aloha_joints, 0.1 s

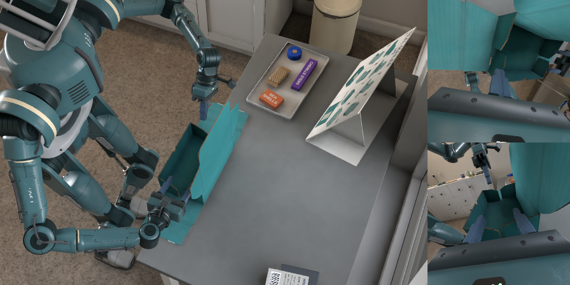R joints 17 43 -41 86 133 -56 80, 415 -109 858, 10 98 -16, 99 -10 -1, 61. L joints 42 51 -55 109 81 -73 40, 409 148 881, 0 -47 -88, -10 -88 47, 0. Torso joints 428. Base. Camera 842 -841 2322, -21 52 -83, 95 30 -5
[0.726, 0.887, -0.965, 1.906, 1.406, -1.267, 0.701, 0.00, 0.293, 0.745, -0.712, 1.507, 2.317, -0.984, 1.388, 0.56, 0.428, 0.000, 0.000, 0.000]

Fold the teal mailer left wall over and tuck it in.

[0.599, 1.058, -0.893, 1.897, 1.545, -1.074, 0.506, 0.00, 0.295, 0.742, -0.721, 1.495, 2.305, -0.979, 1.393, 0.57, 0.427, 0.000, 0.000, 0.000]
